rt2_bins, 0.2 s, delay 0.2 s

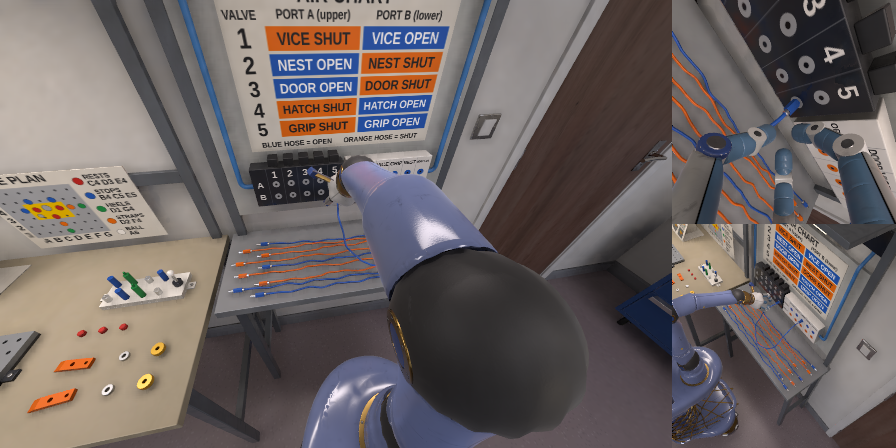R 577 28 246, 76 0 -65, 33 -86 39, 19, tips 0 -17 146, 15 8 147, -16 9 147. Base. Head -10 41. Camera 23 136 617, 74 -13 -66, -18 -98 0

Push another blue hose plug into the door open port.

0 116 117 136 128 128 117 213 128 126 127 129 130 128 126 129 128 128 128 128 128 128
